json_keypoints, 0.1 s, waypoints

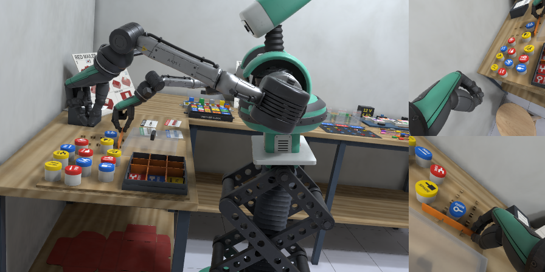R 560 -138 852, 0 1 -100, 99 15 0, 0, tips 15 39 124, 24 54 125, 6 54 125, -10 41 65, -21 39 59. L 478 458 1046, 1 0 -100, -90 43 -1, 0, tips 15 -42 124, 24 -51 125, 6 -50 125, -10 -41 60, -22 -40 54. Camera 169 1317 1298, 5 -96 -28, -99 -9 13
{"right": {"points": [560.0, -139.2, 972.1, 550.4, -139.7, 852.1, 570.2, -136.7, 852.2], "thumb": [15.0, 39.3, 124.1], "index": [23.7, 53.6, 125.4], "middle": [6.4, 54.3, 124.9], "ring": [-9.5, 40.6, 65.2], "little": [-21.5, 38.9, 59.0]}, "left": {"points": [476.2, 457.4, 1166.1, 468.5, 462.0, 1046.0, 486.6, 453.4, 1046.2], "thumb": [15.5, -42.3, 123.8], "index": [24.1, -50.7, 125.4], "middle": [6.2, -50.4, 125.0], "ring": [-9.9, -41.2, 60.2], "little": [-21.6, -40.4, 54.4]}}

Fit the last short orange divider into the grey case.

{"right": {"points": [558.1, -135.6, 1019.3, 548.5, -136.2, 899.3, 568.2, -133.2, 899.4], "thumb": [16.9, 53.2, 118.7], "index": [22.1, 46.0, 122.5], "middle": [5.4, 47.7, 122.0], "ring": [-9.5, 40.6, 61.0], "little": [-20.1, 39.5, 54.7]}, "left": {"points": [475.7, 457.6, 1166.6, 468.1, 462.2, 1046.5, 486.1, 453.6, 1046.7], "thumb": [16.1, -45.5, 122.8], "index": [22.7, -48.4, 124.4], "middle": [5.9, -48.9, 124.2], "ring": [-10.1, -41.4, 59.7], "little": [-21.0, -40.3, 54.1]}}
